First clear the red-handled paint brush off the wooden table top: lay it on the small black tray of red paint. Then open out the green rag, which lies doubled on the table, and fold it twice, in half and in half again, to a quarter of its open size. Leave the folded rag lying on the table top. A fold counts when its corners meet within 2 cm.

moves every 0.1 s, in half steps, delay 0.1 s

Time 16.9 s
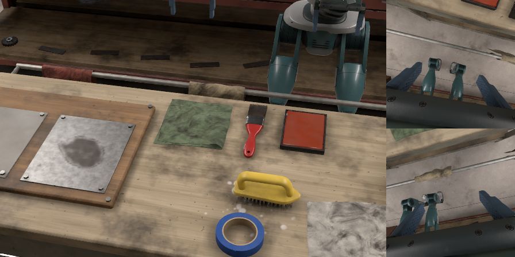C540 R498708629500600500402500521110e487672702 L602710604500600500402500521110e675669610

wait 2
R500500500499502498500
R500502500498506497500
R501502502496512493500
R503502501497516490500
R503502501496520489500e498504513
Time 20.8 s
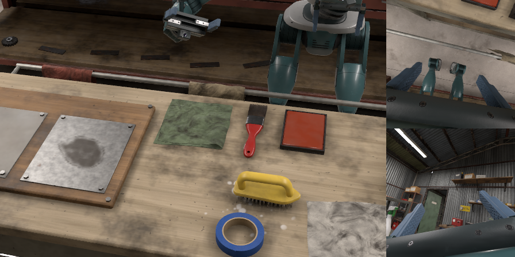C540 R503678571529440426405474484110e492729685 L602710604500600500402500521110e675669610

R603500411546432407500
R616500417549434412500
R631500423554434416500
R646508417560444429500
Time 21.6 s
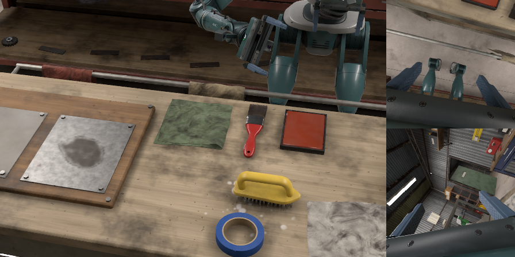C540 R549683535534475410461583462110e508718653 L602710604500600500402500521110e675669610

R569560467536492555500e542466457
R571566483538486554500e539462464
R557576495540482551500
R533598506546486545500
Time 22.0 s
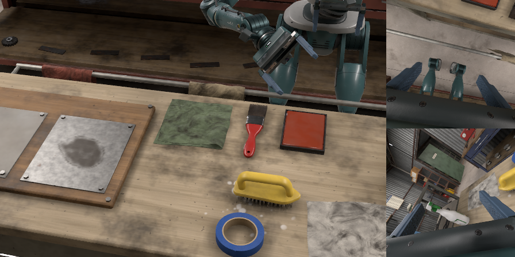C540 R563695527541514410432570480110e517711644 L602710604500600500402500521110e675669610

R506608515551492540500e519460485
R484604525551498537500e514456488
R470586533550500536500e515458489
R464574537547502533500e515464489
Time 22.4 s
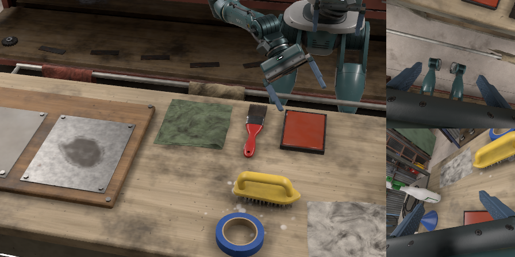C540 R566716530537555425414551495110e521702640 L602710604500600500402500521110e675669610

R457560538543502531500e516466491 Le500500500
R455546542539502528500e513466495
R453536543535504526500e511470496
R454524540532506523500e511472496
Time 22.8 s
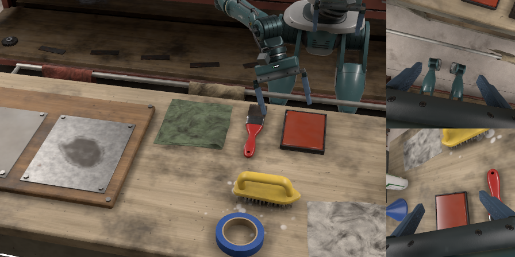C540 R558729538521582446405530509110e524695638 L602710604500600500402500521110e675669610

R457516538530506520500e512476498
R461510536526504517500e511478496
R465504532522504515500e511480496
R469500527519504512500e510484497
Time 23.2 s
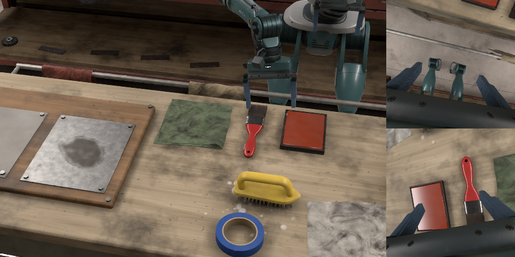C540 R549733546506593464402513517110e526690638 L602710604500600500402500521110e675669610

R473498525516504512500e509486495
R480500521512504509500e505490497
R486498515510504506500e506494499
R490498510506502503500e503494498
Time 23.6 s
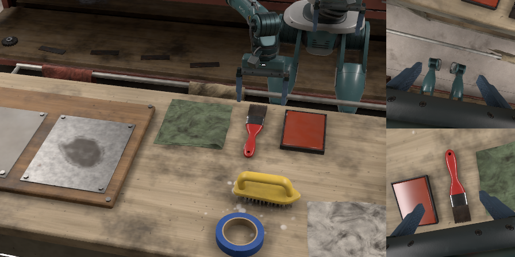C540 R543733552497597476402502521110e527687637 L602710604500600500402500521110e675669610

R494498506
hold
hold
hold
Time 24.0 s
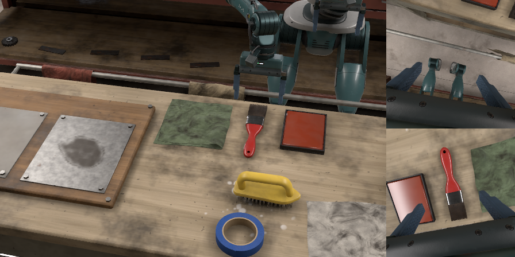C540 R542733553496598478402500522110e527686638 L602710604500600500402500521110e675669610

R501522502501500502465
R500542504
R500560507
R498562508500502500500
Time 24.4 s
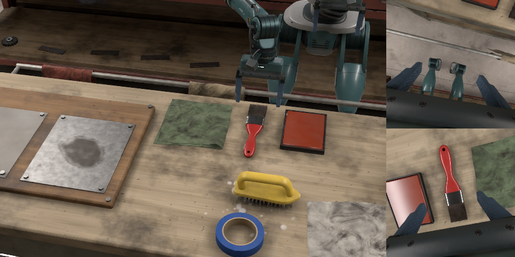C540 R542737553495598479402499521096e527688638 L602710604500600500402500521110e675669610

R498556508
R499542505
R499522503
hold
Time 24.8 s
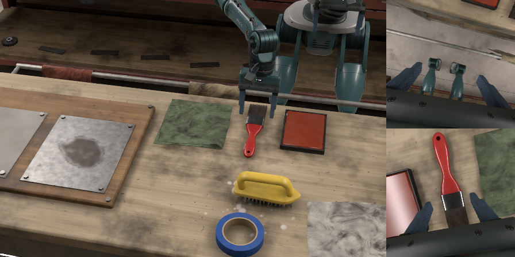C540 R542748555495598479402499522075e524694638 L602710604500600500402500521110e675669610

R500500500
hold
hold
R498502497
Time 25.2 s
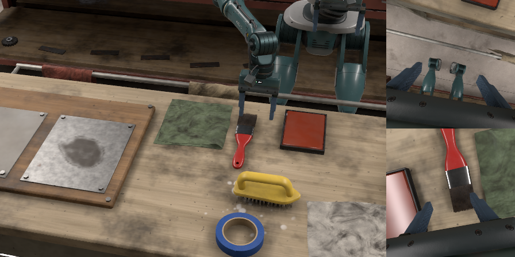C540 R542749555495598479403499522075e524695639 L602710604500600500402500521110e675669610

R496504493
R495506491
R496506493
R494506494
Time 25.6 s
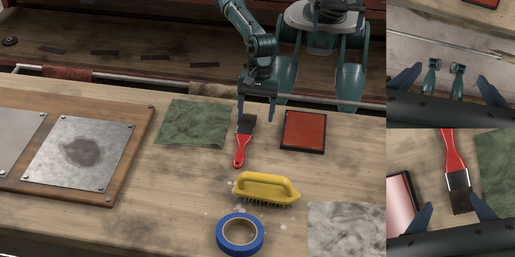C540 R541750554495598479403499522075e525695638 L602710604500600500402500521110e675669610

R493508492499500498500
R495508491
R495506491498500501500
R495506491498500501500
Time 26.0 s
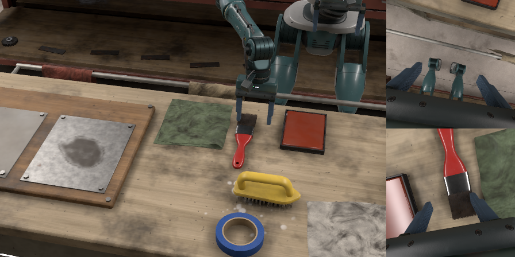C540 R540751552495598479403500522075e526696637 L602710604500600500402500521110e675669610

R493506492
R495506491
R495506491
R496506493
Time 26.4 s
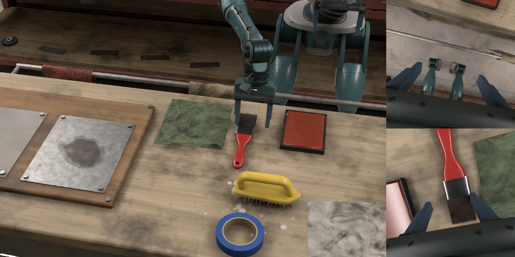C540 R538753550495597478403500522075e528697636 L602710604500600500402500521110e675669610

R494506494498500501500
R494510494
R500500500500500500500
hold
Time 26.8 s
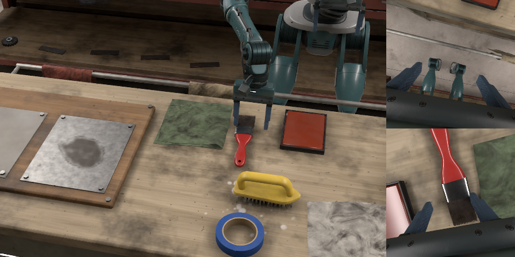C540 R537753549494597477403500522075e529698636 L602710604500600499402500521110e675669610

hold
hold
hold
hold
R498496497494498501500
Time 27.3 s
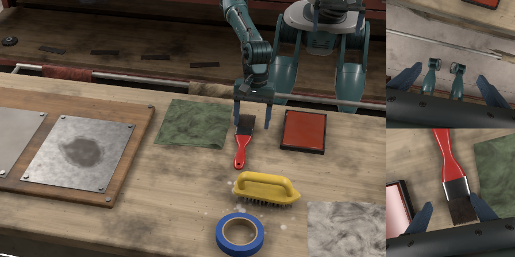C540 R538753550495597478403500522075e529698636 L602710604500600500402500521110e675669610

R496492493489496501500
R491488489483494503500
R490488487480494502500
R483492482485496502500
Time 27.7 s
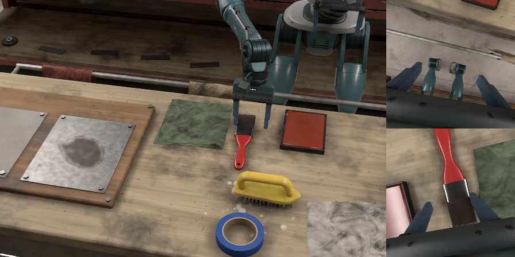C540 R537752548494595471402500520075e525697638 L602710604500600500402500521110e675669610

R480498477490496503500
R482504476
R485508478
R490506487
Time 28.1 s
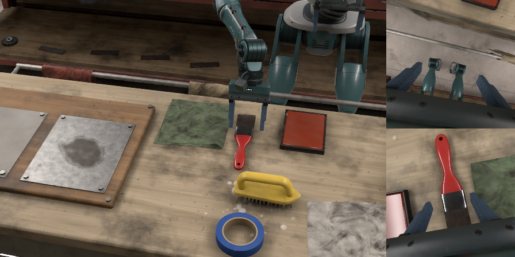C540 R534751544494593463401500517075e524698638 L602710604500600500402500521110e675669610

hold
hold
hold
R498502501
R498506501502500499500
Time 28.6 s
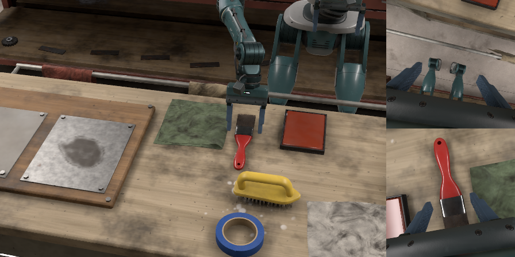C540 R532752542494593463401500517075e526699637 L602710604500600500402500521110e675669610

R501510502
R504512502503500498500
R503512501
R501510502
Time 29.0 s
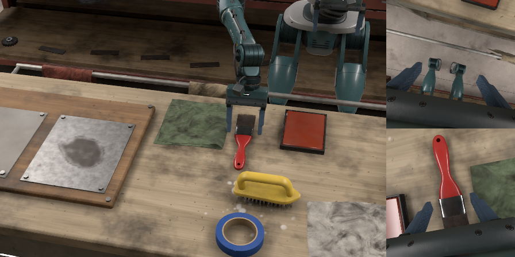C540 R532753543494593464401501517075e527699637 L602710604500600500402500521110e675669610

R500510500
R500510500
R500512500
R500512500
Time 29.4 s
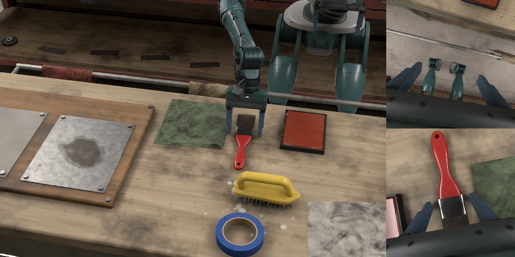C540 R533756543495593465401501517075e527701637 L602710604500600500402500521110e675669610

R500512500
R500500500
hold
hold
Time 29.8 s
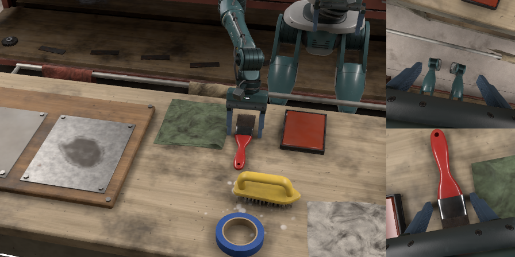C540 R533756543494593465401500517075e527701637 L602710604500600499402500521110e675669610

hold
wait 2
R500496500501502502460
R502494499501502502460
R502494499501500502460
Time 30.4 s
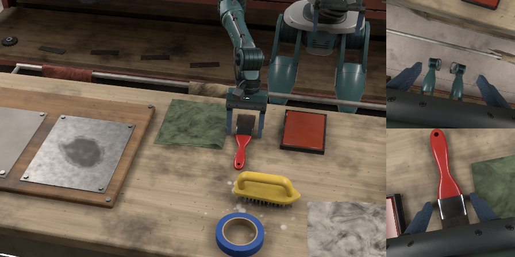C540 R532756543494594465402500518075e528701637 L602710604500600500402500521110e675669610

hold
hold
R500496500
R500480500500500500460
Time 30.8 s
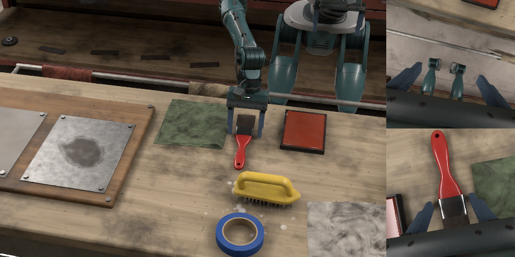C540 R533755543493594466402499518068e528700636 L602710604500600500402500521110e675669610

R500460500500500500460
R509438499499500498460
R523428503499500498490
R552446510500502500490
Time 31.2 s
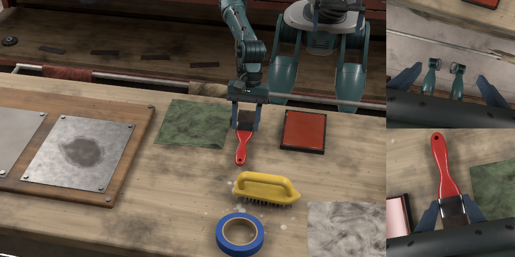C540 R533748543494594465402500518050e528697636 L602710604500600500402500521110e675669610

R579472513500504500490
R600492514e518486492
R603500515500502500500e526486490
R604502517502502499500
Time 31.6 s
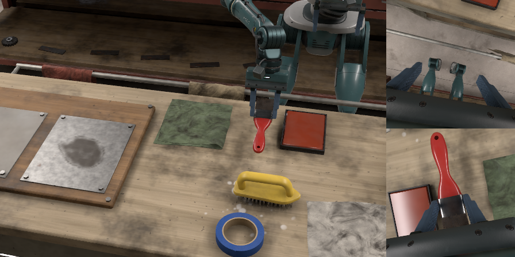C540 R548740545493594465402500519050e530693636 L602710604500600500402500521110e675669610

R599502517502504499500
R589502514
R571506512500502500500
R548516507
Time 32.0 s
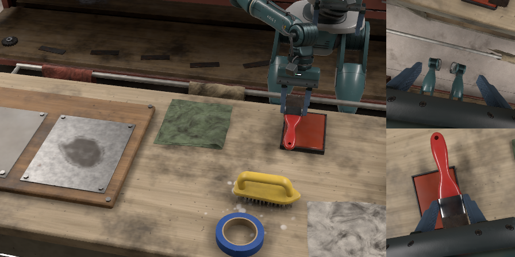C540 R568741548492594466402500522050e537692633 L602710604500600500402500521110e675669610

R530524504
R513530502
R505532501
R500532500
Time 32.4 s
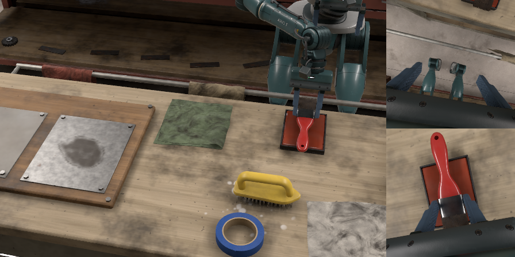C540 R575745550492594466402500522050e541694632 L602710604500600500402500521110e675669610

R500528500
R498518501
hold
R498508501500500500500
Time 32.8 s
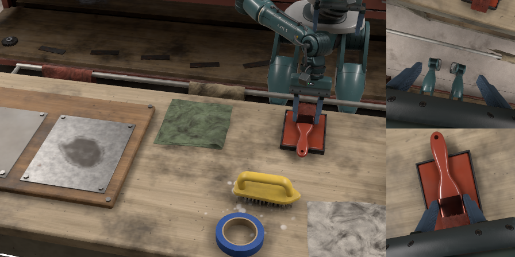C540 R576750550492594466402500522050e540696632 L602710604500600499402500521110e675669610

hold
hold
R500500500500500500500
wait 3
R500500500500500500517
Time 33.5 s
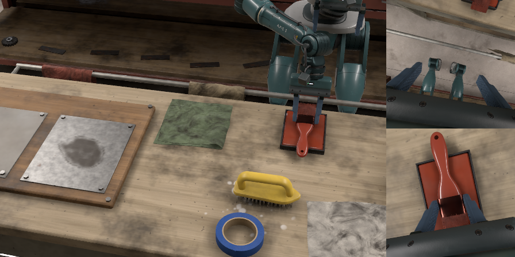C540 R576750550493594465402500522050e540697632 L602710604500600500402500521110e675669610

hold
hold
hold
hold
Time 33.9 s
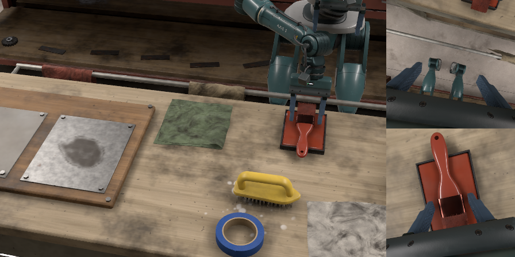C540 R576750550492594465402500522067e540697632 L602710604500600500402500521110e675669610

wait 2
R500488500
R498470501501500502500
R492454502
R483448503
R458460503
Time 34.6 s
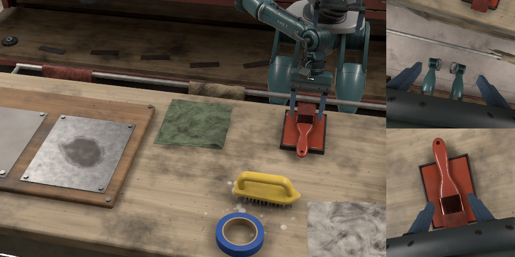C540 R575745550492594466402500522067e540694632 L602710604500600500402500521110e675669610

R432480506
R409496510e433496527
R397504513498500501500e427496530
R391506514
